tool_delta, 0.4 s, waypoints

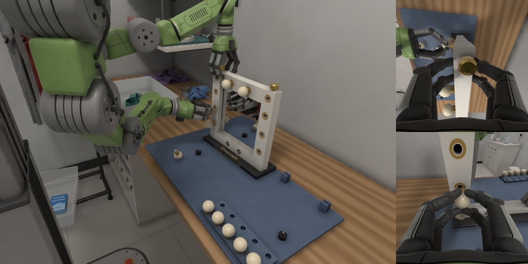R 45 438 942, 82 31 48, 51 0 -86, 3, tips 21 -7 144, 18 12 146, -18 4 143, -18 -6 143. L 106 283 958, 4 100 2, 83 -5 56, 26, tips 19 23 144, 18 -19 143, -18 -19 143, -18 23 144. Base. Camera 1391, 1 50 87, 100 -2 0

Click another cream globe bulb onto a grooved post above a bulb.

R502499506500500500497t497521487i500464477m500473481r500528482 L501499516501500500486t500460477i500547467m500547467r500449465 B500500500
